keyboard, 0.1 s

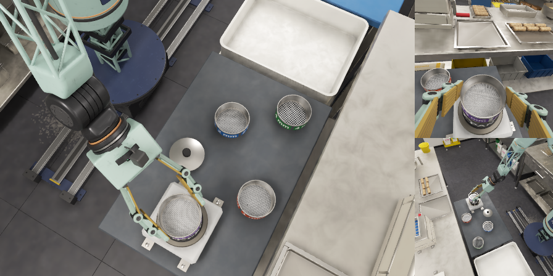R -63 823 116, 51 68 -52, -71 0 -70, 100. Camera 983, 0 94 35, 100 0 0

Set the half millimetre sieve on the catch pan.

> f4 x11
